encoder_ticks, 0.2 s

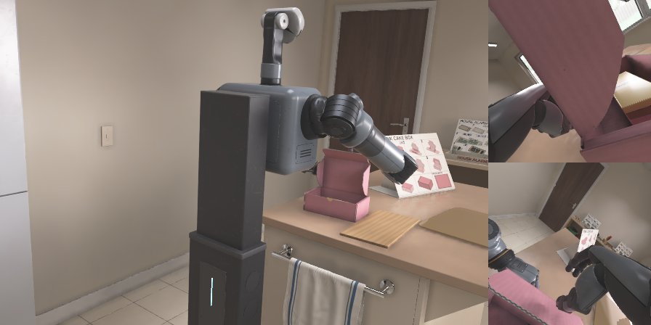R joints 48 30 -44 112 21 -90 56, 604 -16 258, 14 3 -99, 98 12 14, 50, tips 17 14 124, 27 80 125, 6 80 124, -16 81 121. L joints 37 28 -32 71 99 -53 -61, 631 31 45, 5 -47 -88, -32 83 -46, 0, tips 17 -42 123, 24 -53 125, 6 -51 124, -13 -41 61. Torso joints 784. Base. Camera -1009 -811 557, 74 63 -22, 65 -75 5
2591,2388,1545,3317,2292,1024,2690,50,17,14,124,27,80,125,6,80,124,-16,81,121,2467,2366,1681,2853,3176,1447,1351,0,17,-42,123,24,-53,125,6,-51,124,-13,-41,61,784,0,0,2048

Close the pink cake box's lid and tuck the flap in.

2577,2392,1544,3340,2288,1012,2696,50,17,13,124,27,79,125,6,80,124,-16,81,121,2466,2367,1681,2857,3176,1448,1352,0,18,-45,123,24,-51,124,6,-49,124,-13,-41,61,784,0,0,2048
